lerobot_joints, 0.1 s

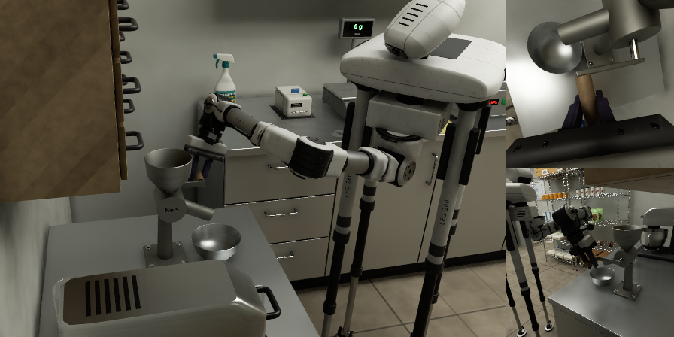R joints 17 107 85 96 96 100 20, 532 -485 167, 41 -5 -91, 67 -67 34, 24. Torso joints 605. Camera 1674 293 884, -80 -42 -44, -48 87 5
{"j1.pos": 17.1, "j2.pos": 107.0, "j3.pos": 85.3, "j4.pos": 96.4, "j5.pos": 96.3, "j6.pos": 100.0, "j7.pos": 20.4, "grip.pos": 22, "t1.pos": 605.0}

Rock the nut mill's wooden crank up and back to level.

{"j1.pos": 17.1, "j2.pos": 107.0, "j3.pos": 85.3, "j4.pos": 96.4, "j5.pos": 96.3, "j6.pos": 100.0, "j7.pos": 20.4, "grip.pos": 41, "t1.pos": 605.0}
